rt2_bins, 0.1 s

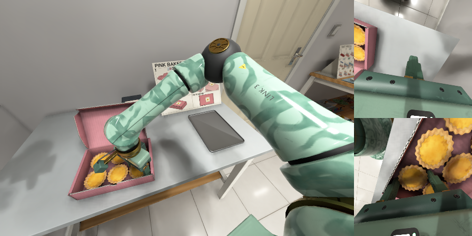R 445 -14 27, 1 0 -100, 85 52 1, 72. L 499 328 123, 0 -1 -100, 9 100 -1, 0. Base. Head -28 40. Camera 189 -40 454, 68 -36 -64, -47 -88 0

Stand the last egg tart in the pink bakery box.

0 128 128 131 128 128 128 87 128 128 128 128 128 128 254 128 128 128 128 128
